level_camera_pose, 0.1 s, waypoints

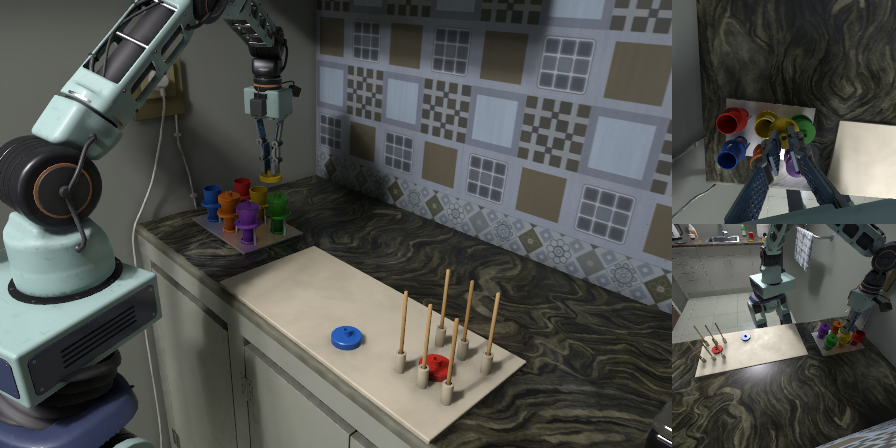R -150 397 1199, 0 100 0, 89 0 -46, 13. Base. Camera 560, 1 42 91, 100 -2 0
R463599550500600500589500454013 B500500500

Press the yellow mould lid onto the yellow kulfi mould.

R459602552499600500589501455010 B501500500
